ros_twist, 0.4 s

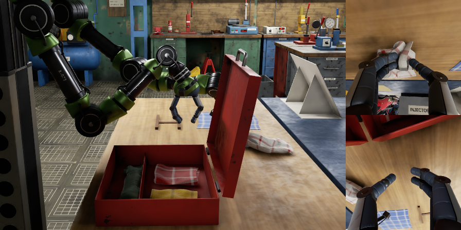R 564 -126 141, 0 0 -100, -99 16 0, 32, tips 0 -25 146, 12 24 146, -12 24 147. L 789 28 39, 41 -8 -91, 19 98 0, 24, tips 0 21 146, 12 -20 147, -12 -20 147. Base. Camera 519 -1531 545, 0 96 -27, 100 0 0

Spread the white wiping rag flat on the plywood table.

right_twist: {linear: {x: 0.000, y: 0.000, z: 0.000}, angular: {x: 0.00, y: 0.00, z: 0.00}}
right_gripper: {position: 0.031}
right_thumb: {thumb_x: 0.000, thumb_y: 0.000, thumb_z: 0.000}
right_index: {index_x: 0.000, index_y: 0.000, index_z: 0.000}
right_middle: {middle_x: 0.000, middle_y: 0.000, middle_z: 0.000}
left_twist: {linear: {x: 0.002, y: -0.001, z: -0.005}, angular: {x: 0.00, y: 0.00, z: 0.00}}
left_gripper: {position: 0.024}
left_thumb: {thumb_x: 0.000, thumb_y: 0.000, thumb_z: 0.000}
left_index: {index_x: 0.000, index_y: 0.000, index_z: 0.000}
left_middle: {middle_x: 0.000, middle_y: 0.000, middle_z: 0.000}
cmd_vel: {linear: {x: 0.000, y: 0.000}, angular: {z: 0.000}}
